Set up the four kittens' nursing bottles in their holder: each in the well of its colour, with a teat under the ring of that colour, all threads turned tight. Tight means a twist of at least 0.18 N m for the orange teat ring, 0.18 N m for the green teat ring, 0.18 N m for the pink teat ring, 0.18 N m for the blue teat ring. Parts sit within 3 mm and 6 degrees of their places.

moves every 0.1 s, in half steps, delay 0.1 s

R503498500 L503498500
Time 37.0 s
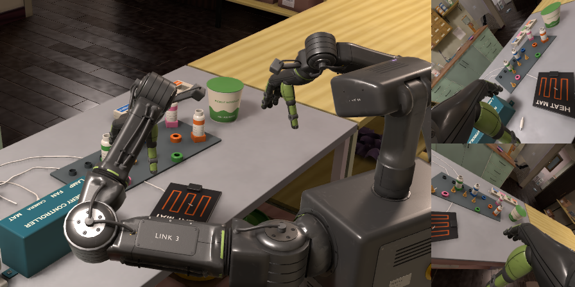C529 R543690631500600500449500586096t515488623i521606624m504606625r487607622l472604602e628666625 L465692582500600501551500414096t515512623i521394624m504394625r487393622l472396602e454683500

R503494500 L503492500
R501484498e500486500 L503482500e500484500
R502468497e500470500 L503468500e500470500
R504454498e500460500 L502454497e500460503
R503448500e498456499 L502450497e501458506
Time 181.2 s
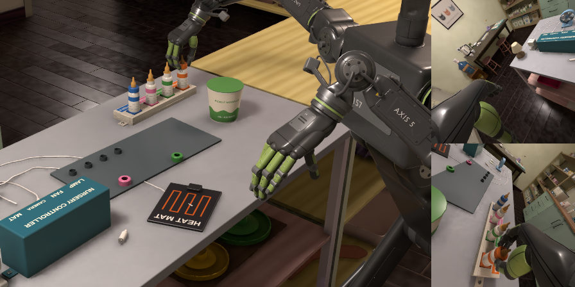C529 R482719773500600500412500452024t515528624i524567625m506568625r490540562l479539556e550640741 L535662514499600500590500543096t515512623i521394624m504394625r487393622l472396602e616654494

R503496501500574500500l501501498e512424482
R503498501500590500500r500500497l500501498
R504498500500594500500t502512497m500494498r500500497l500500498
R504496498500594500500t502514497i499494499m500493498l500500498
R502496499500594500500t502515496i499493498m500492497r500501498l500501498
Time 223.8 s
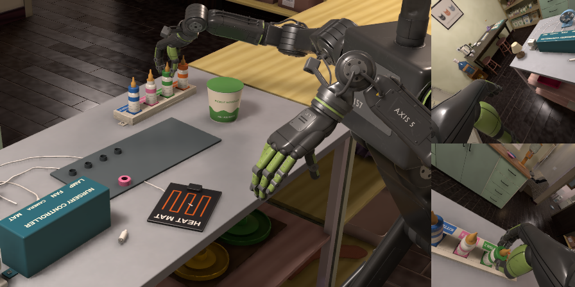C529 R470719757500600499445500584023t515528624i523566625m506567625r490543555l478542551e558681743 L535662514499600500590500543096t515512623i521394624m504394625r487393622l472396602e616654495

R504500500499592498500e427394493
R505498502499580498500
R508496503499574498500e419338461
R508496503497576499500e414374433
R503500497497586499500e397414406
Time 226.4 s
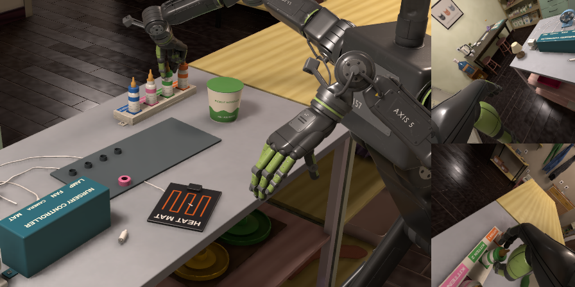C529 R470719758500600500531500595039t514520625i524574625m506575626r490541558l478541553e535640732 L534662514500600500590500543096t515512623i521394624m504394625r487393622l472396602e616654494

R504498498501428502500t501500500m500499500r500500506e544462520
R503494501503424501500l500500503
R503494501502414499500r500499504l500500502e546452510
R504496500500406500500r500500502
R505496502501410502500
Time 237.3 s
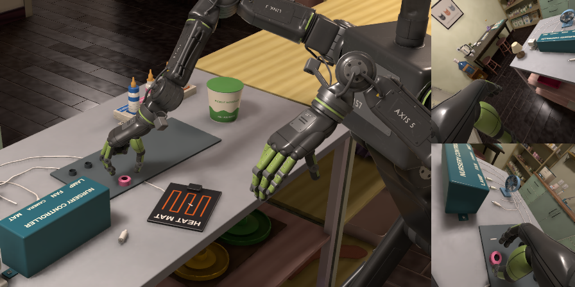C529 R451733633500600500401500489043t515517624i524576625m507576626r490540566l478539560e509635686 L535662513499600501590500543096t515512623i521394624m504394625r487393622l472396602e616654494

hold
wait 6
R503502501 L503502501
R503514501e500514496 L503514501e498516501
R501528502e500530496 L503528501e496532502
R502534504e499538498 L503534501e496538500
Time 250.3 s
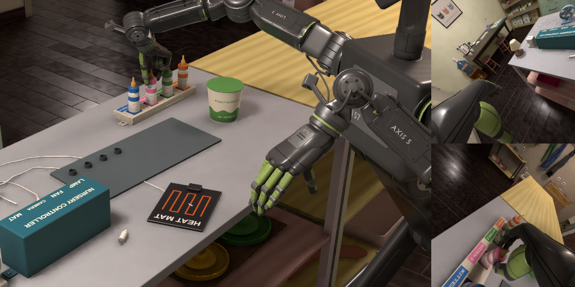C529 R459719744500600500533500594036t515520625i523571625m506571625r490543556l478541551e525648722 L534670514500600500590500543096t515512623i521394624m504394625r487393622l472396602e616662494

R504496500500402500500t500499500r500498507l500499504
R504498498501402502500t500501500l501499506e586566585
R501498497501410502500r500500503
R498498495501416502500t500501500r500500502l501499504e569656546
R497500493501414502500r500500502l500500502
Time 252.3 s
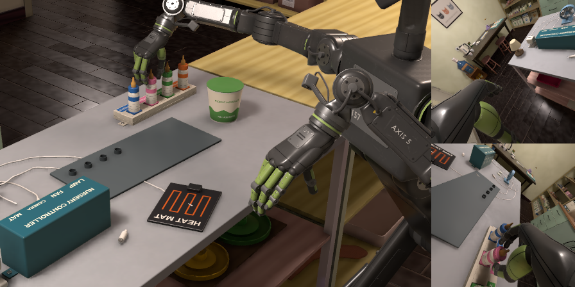C529 R459719743500600500433500426039t515520624i523574625m506574625r490540566l478539559e542675739 L535670514499600500590500543096t515512623i521394624m504394625r487393622l472396602e616662494

R503498497500476500500
R503498497500478500500
R504496498500478500500
R504496498502476499500
R503496497502482499500
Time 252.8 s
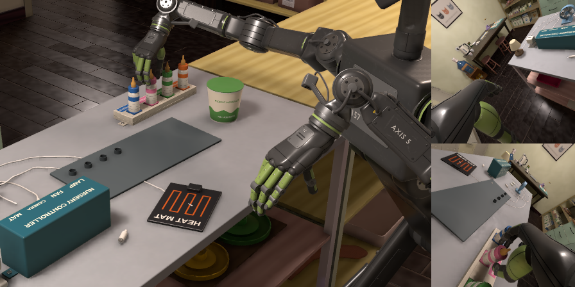C529 R459720743500600500453500412039t515520624i523574625m506574625r490540566l478539559e532677731 L535670514499600500590500543096t515512623i521394624m504394625r487393622l472396602e616662494

R503494497500492500500
R504496498
hold
Rt500501500m500499500
R501496497t500505500i500496500m500496500
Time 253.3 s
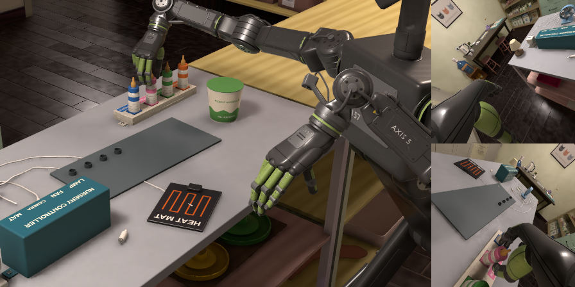C529 R459719743500600500456500410039t515520624i523574625m506574625r490540566l478539559e530676729 L535670514499600500590500543096t515512623i521394624m504394625r487393622l472396602e616662494

R499496494
Rt500504500m500496500
Rt500504500i500496500m500496500
Rm500496500
Rt500504500i500497500m500496500
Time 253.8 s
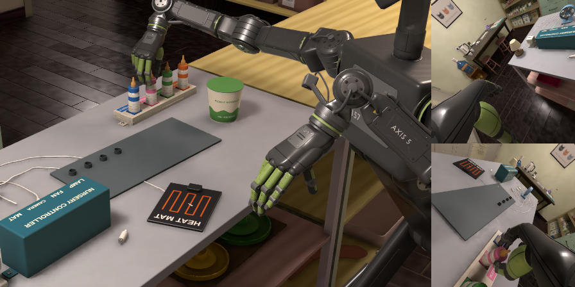C529 R459719742500600500456500410027t515525624i523568625m506568625r490540566l478539559e529676729 L535670514499600500590500543096t515512623i521394624m504394625r487393622l472396602e616662494

Rt500499500i500496500m500501500
hold
R502498499501504502500t500504499i500500499m500498499
R502498499501512502500t501512497i500499499m500494498r500500498l501500498
R504496500500516500500m500494499r500500497
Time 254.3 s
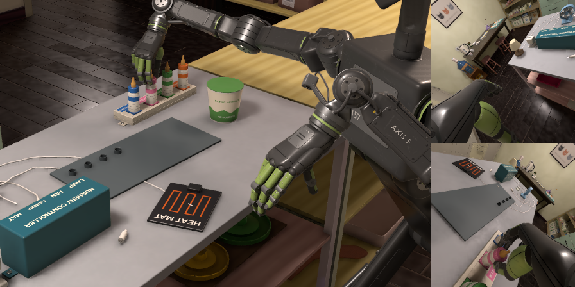C529 R458719742500600500453500412026t515526624i524567625m506567625r490540566l478539559e532677731 L535670514499600500590500543096t515512623i521394624m504394625r487393622l472396602e616662494

R504496500500516500500t501509498i499497500m500496499l501501497
R504496498500518500500t501509498i499496499m500494498r500500497
R504496498500518500500t501511498i499495499r500500497l501500498e528490525
R502496499498516501500m499493498l500500498
R503496501498516501500t501512497r500500497l500500498
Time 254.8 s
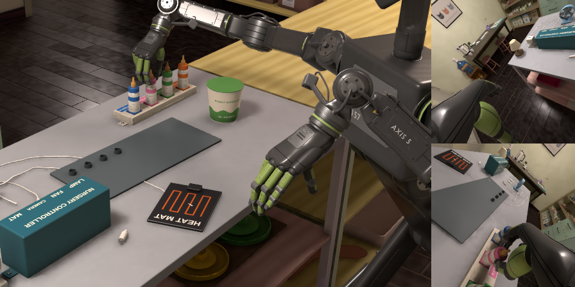C529 R459719742500600500441501420025t515527624i523567625m507567625r490540561l479540555e539676737 L535670514499600500590500543096t515512623i521394624m504394625r487393622l472396602e616662494

R504496498500516500500l500500498
R504496500500518500500
R502496499500516500500r500501498l500501498
R501498493500514500500
R502498495500516500500
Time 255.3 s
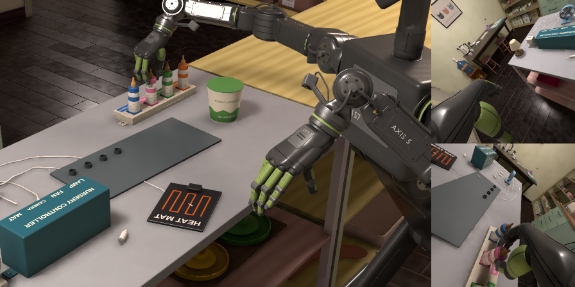C529 R459719742500600500429500429024t515527624i523567625m506567625r490541558l478541553e545670741 L535670514499600500590500543096t515512623i521394624m504394625r487393622l472396602e616662494

R503500497500528500500i499495499r500501498l500501499
R505500502500546500500
R503498503500556500500t501512497i499494498m500493497r500501499
R503498503500560500500t501514496i499493498m500492497r500502499
R502498499500572500500t501516496m500491497
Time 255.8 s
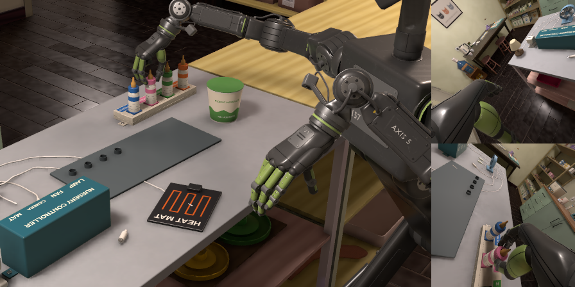C529 R459720742501600500408501460024t515527624i523567625m506567625r490542556l478542551e553684743 L535670514499600500590500543096t515512623i521394624m504394625r487393622l472396602e616662494

R501496497500586500500e524532500
R501496497500592500500
R500498500498594501500
R500498500500596500500
R501498497499600498500
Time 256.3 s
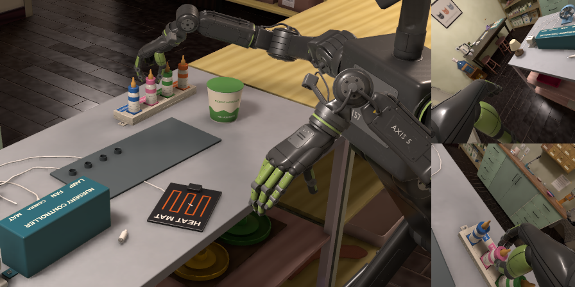C529 R459720743500600500408500539024t515528624i523567625m506566625r490543556l478542551e554686743 L535670514499600500590500543096t515512623i521394624m504394625r487393622l472396602e616662494

R502498499499600498500
R503498501500590500500
R504496505500580500500e438346468
R505496507498582501500
R502496499498590501500
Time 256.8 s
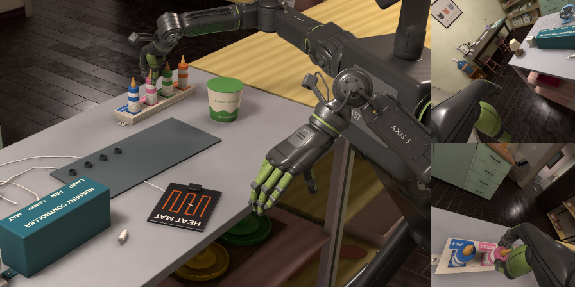C529 R459720743501600500468500595024t515528624i523567625m506566625r490543556l478542551e538653736 L535670514499600500590500543096t515512623i521394624m504394625r487393622l472396602e616662495

R501496497500596500500
R501498497500596500500
R503498497498592501500
R505498496498560501500
R505498498500522500500
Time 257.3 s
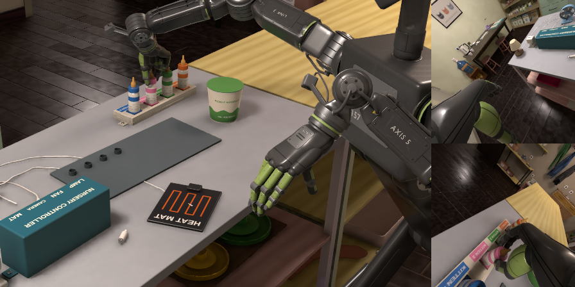C529 R459720743500600500552500585024t515528624i523567625m506567625r490543556l478542551e519649716 L534670514500600500590500543096t515512623i521394624m504394625r487393622l472396602e616662494

R504496500
hold
hold
hold
hold
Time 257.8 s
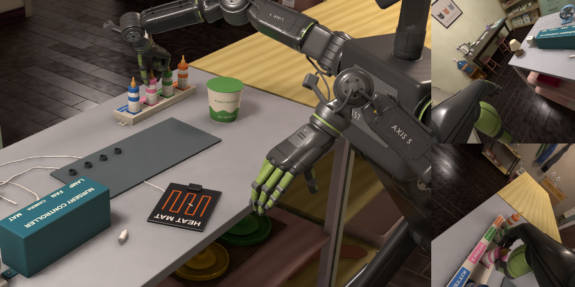C529 R459720743500600500553500584024t515528624i523567625m506567625r490543556l478542551e519650715 L535670514499600500590500543096t515512623i521394624m504394625r487393622l472396602e616662494

hold
R504496498500496500500t501509498i500496499m500495498
R504496500498492501500t500501500i500499500m500499500
R504496500498490501500t500498500i500502500m500502500
R505496502500484500500t500496500i500504500m500504500
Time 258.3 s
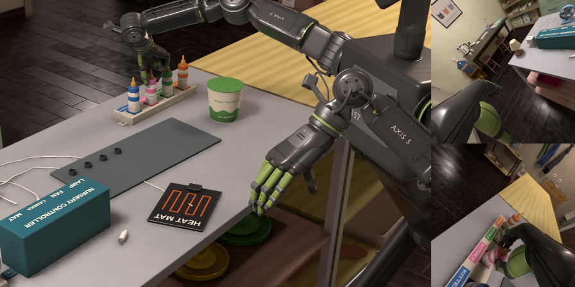C529 R459720743500600500549500587026t515526625i523567625m506567625r490543556l478542551e520649717 L535670514499600500590500543096t515512623i521394624m504394625r487393622l472396602e616662494

R503494503503450501500t500494500i500507500m500506500r500499502l500499501
R504496505503416501500i500506500m500506500r500498504l501498503
R505496502500402500500i500503500m500503500r500497505l501498506
R504498500500402500500r500499506l500499504e587564588
R502498499500408500500m501500500l500500502
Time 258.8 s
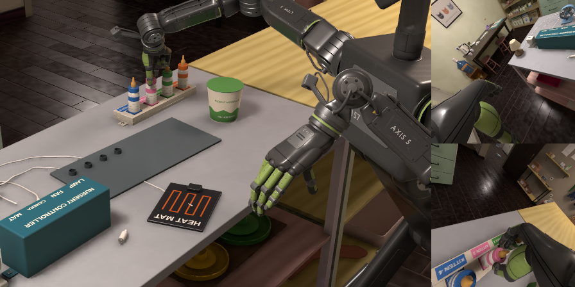C529 R459719744501600500489500599038t515520625i523574625m506574625r490541560l479540555e538653736 L535670514499600501590500543096t515512623i521394624m504394625r487393622l472396602e616662494

R498498496501414502500r500500503l500500502e575660552
R498498495501412502500i500500501r500500502e561660523
R502498499501406502500r500500502
R506498504503400501500r500500502l500500501
R505496502501400502500
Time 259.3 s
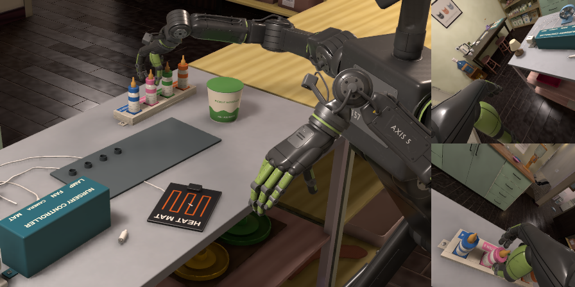C529 R458719743500600499417501555039t515520625i523574626m507574625r490541565l478540558e554687742 L535670514500600500590500543096t515512623i521394624m504394625r487393622l472396602e616662494

R504496500501404502500l501500501
R502496499501404502500
R502496499503406501500
R502496499503422501500l500499501
R503496497501442502500e476464500
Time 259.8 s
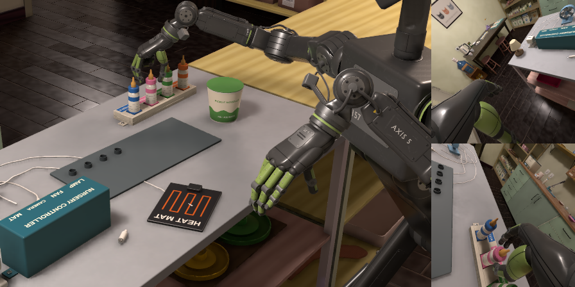C529 R459719743501600500404501471039t515520625i523574626m507574625r490541566l479540559e552686742 L535670514499600500590500543096t515512623i521394624m504394625r487393622l472396602e616662494

R503496497501452502500
R504496498501454502500
R504496500500458500500
R505494502500466500500e474466490
R506494504501474502500
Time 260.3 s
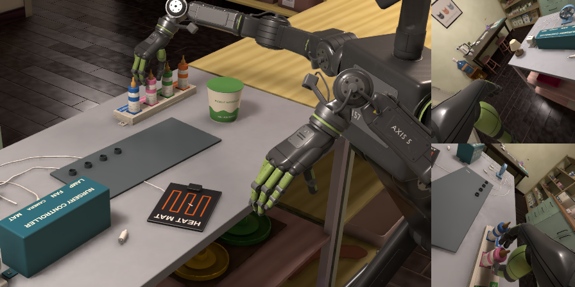C529 R459719743500600500428500431039t515520625i523574626m507574625r490541566l479539560e545675740 L535670514499600500590500543096t515512623i521394624m504394625r487393622l472396602e616662494

R504498500501476502500
R504500498500476500500
R503498497500476500500
R504496498502476499500
R504496498502476499500
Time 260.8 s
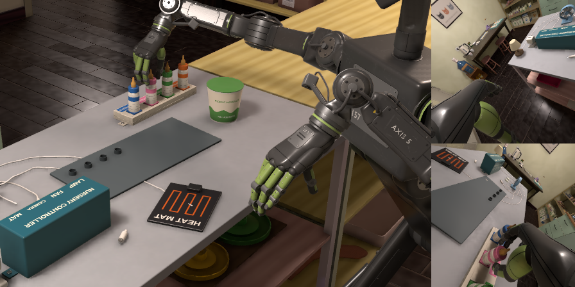C529 R459719743500600500445500416039t515520625i523574626m507574625r490541566l479539560e536678734 L535670514499600500590500543096t515512623i521394624m504394625r487393622l472396602e616662494

R503496497500476500500
R503496497500484500500
hold
hold
R503496497t500504500i500495500m500497500
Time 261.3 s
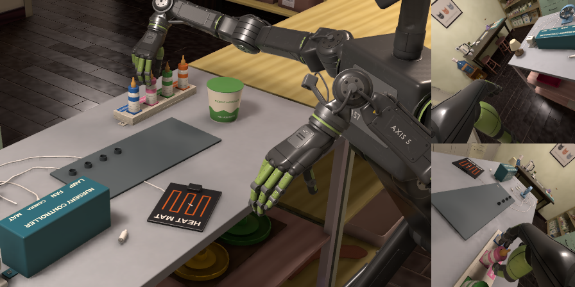C529 R459719743501600500455500410039t515520625i523574626m507574625r490541566l479539560e530676729 L535670514499600500590500543096t515512623i521394624m504394625r487393622l472396602e616662494

R500496496t500505500i500494500m500495500
R500496496t500505500i500494500
Rt500505500i500493500m500495500
Rt500505500i500494500m500495500
Rt499500500i500498500m500495500
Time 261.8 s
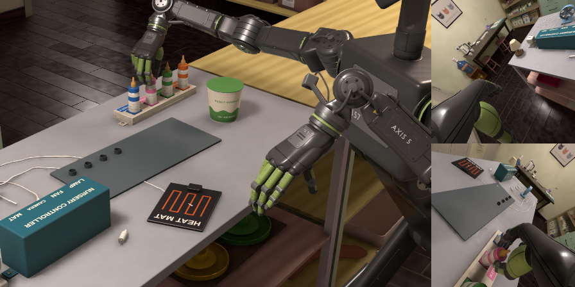C529 R459719742501600500455500411027t515525625i524566626m507568625r490541566l479539560e530676729 L535670514499600500590500543096t515512623i521394624m504394625r487393622l472396602e616662494

Rt500502499i500497499m500499500
Rt501509498i499494498m500498499r500500499l500500499
R503498501501504502500t501516496i499492498m499496498r500500497l501500497
R502496499500510500500t501518496i499492498m499494498
R504496498500514500500i499491498m499494498r500500497l501501497
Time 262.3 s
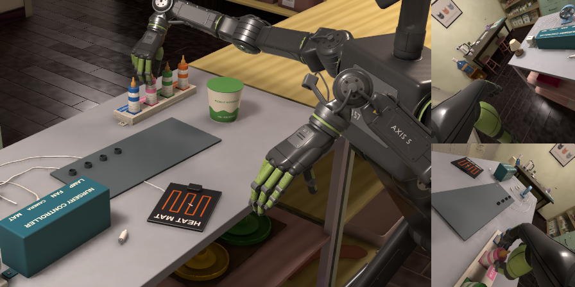C529 R458719742500600500453500412024t515526624i524565626m506566625r490541564l479539558e531677731 L535670514499600500590500543096t515512623i521394624m504394625r487393622l472396602e616662494

R504496498500514500500t502516496i499490497m500493497r500500497l501501497
R504496500500514500500
R502496499499514503500t502516495i498490497r500500497l500500498e525494522
R504498498498514501500t502517495r499500497l500500498
R504496500500514500500t503518495l500500498
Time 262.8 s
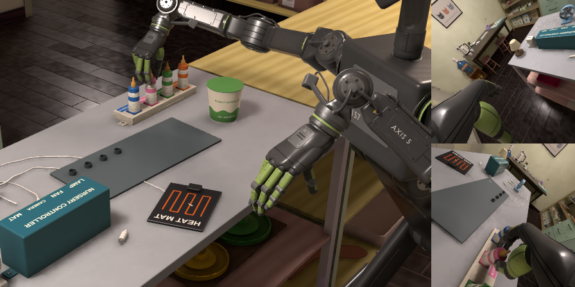C529 R459719742500600500441500419023t514527624i524564626m506566625r490540560l479540554e538677736 L535670514499600500590500543096t515512623i521394624m504394625r487393622l472396602e616662494

R503496501500514500500m500493497r500501497l500501498
R502496499501514502500
R502496499501514502500
R504496500500514500500r499501499l500501499
R504496498500514500500
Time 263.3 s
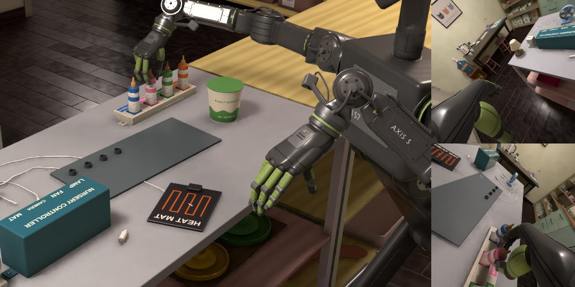C529 R459719743500600500431500428023t515527624i524564626m506566625r490541557l479541552e544672740 L535670514499600500590500543096t515512623i521394624m504394625r487393622l472396602e616662494

R501498493500516500500
R502500495500522500500r500501499
R504500500500526500500
R503496501498526501500
R502496499500526500500
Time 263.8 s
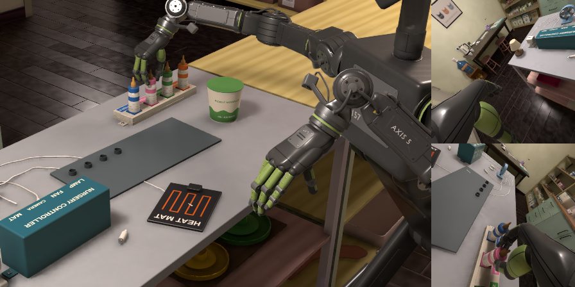C529 R459719742500600500419500442023t515527624i524564626m506566625r490542556l478541551e549679742 L535670514499600500590500543096t515512623i521394624m504394625r487393622l472396602e616662494

R502496499500526500500
R502496499500526500500
R501498497500540500500
R501498497500568500500
R504498498500588500500
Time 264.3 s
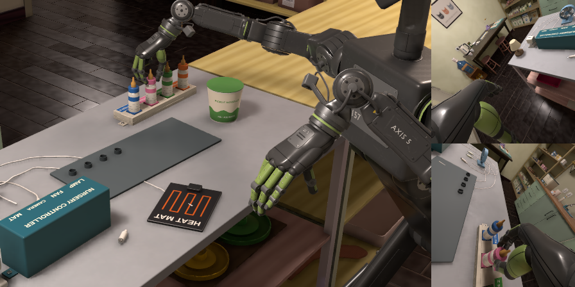C529 R459719742501600500402501479023t515527624i524564626m506566625r490543556l478541551e554685743 L535670514499600500590500543096t515512623i521394624m504394625r487393622l472396602e616662494

R502498499500594500500
R502498499500594500500
R500498500500594500500
R500498500498582501500
R502498499498560501500
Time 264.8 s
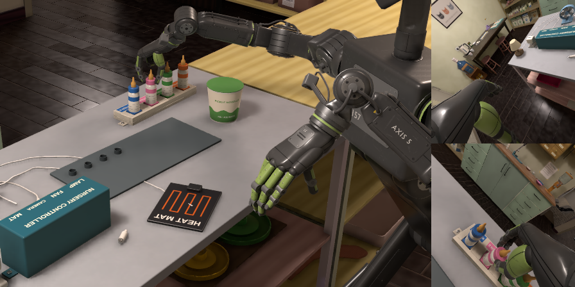C529 R458719743500600500416500554023t515527624i524564626m506566625r490543556l478541551e553682743 L535670514499600500590500543096t515512623i521394624m504394625r487393622l472396602e616662495

R503498501500544500500
R503498501500538500500
R504498500500538500500
R504498500500538500500t505518495i498490497r500501500
R503498501500538500500
